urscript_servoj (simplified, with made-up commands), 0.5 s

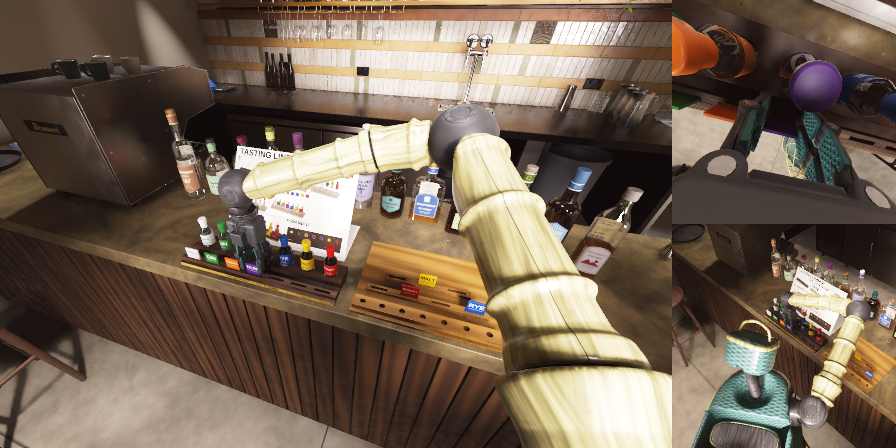R joints 108 20 64 93 107 71 -79, 763 35 60, 0 -1 -100, -57 -82 1, 43. Torso joints 674. Base. Head -16 36. Camera 134 -24 618, 78 -22 -59, -27 -96 0
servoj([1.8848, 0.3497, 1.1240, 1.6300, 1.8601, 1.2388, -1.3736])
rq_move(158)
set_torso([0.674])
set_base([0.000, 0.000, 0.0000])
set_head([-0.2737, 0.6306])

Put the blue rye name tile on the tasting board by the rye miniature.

servoj([1.8813, 0.3501, 1.1264, 1.6240, 1.8682, 1.2428, -1.3813])
rq_move(132)
set_base([0.000, 0.000, 0.0004])
